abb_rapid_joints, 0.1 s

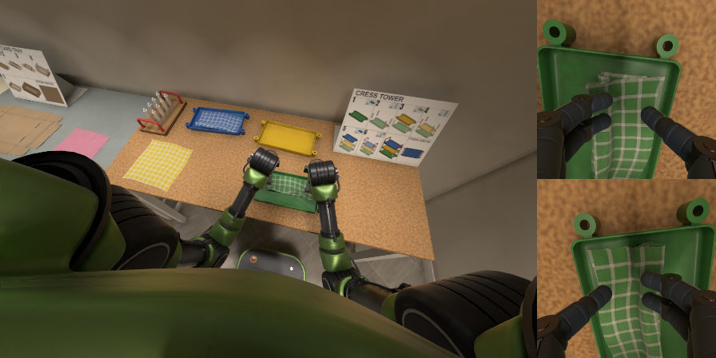R joints -24 -2 122 -16 -83 -158, 466 -87 70, 0 0 -100, -100 3 0, 28, tips 0 -23 146, 12 22 146, -12 22 147. L joints -22 -2 122 -15 -82 -161, 467 98 70, 0 0 -100, 100 2 0, 28, tips 0 23 145, 12 -22 147, -12 -22 147. Torso joints 638. Base. Camera 95 14 775, 45 10 -89, 22 -97 0
T_ROB_R: MoveAbsJ [-23.5,-1.8,121.9,-16.0,-83.0,-158.3], vmax, fine, tool0;
T_ROB_R: g_MoveTo 28.3;
T_ROB_R: Set_thumb [0.0,-23.2,145.5];
T_ROB_R: Set_index [11.5,22.2,146.4];
T_ROB_R: Set_middle [-11.5,22.3,146.7];
T_ROB_L: MoveAbsJ [-21.6,-2.3,122.4,-14.5,-82.4,-160.6], vmax, fine, tool0;
T_ROB_L: g_MoveTo 27.9;
T_ROB_L: Set_thumb [0.0,22.9,145.5];
T_ROB_L: Set_index [11.5,-22.1,146.6];
T_ROB_L: Set_middle [-11.5,-22.2,146.5];
Set_torso [638.4];
Set_base [0.0,0.0,0.0];

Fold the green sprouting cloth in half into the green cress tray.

T_ROB_R: MoveAbsJ [-23.3,-1.3,120.1,-15.9,-81.7,-158.1], vmax, fine, tool0;
T_ROB_R: g_MoveTo 20.8;
T_ROB_R: Set_thumb [0.0,-18.8,145.5];
T_ROB_R: Set_index [11.5,18.2,146.4];
T_ROB_R: Set_middle [-11.5,17.4,146.7];
T_ROB_L: MoveAbsJ [-21.1,-1.8,120.8,-14.3,-81.1,-160.6], vmax, fine, tool0;
T_ROB_L: g_MoveTo 21.1;
T_ROB_L: Set_thumb [0.0,20.1,145.4];
T_ROB_L: Set_index [11.5,-18.9,146.6];
T_ROB_L: Set_middle [-11.5,-19.0,146.5];
Set_base [0.0,0.1,0.0];
